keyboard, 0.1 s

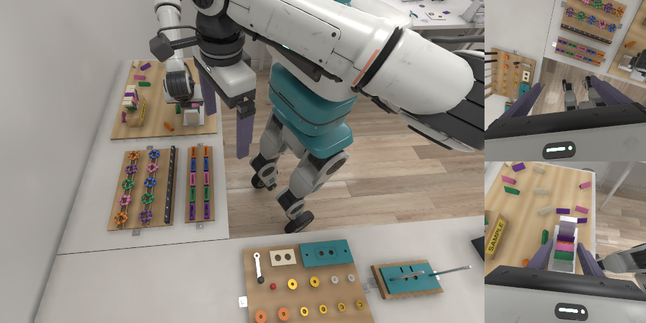R -182 609 682, -6 79 61, 100 0 10, 62. L -27 364 329, 0 100 0, -52 0 86, 128. Base. Camera 1532, 2 83 56, 100 -2 0

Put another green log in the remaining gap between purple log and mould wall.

R> a9 r11 w6 k1
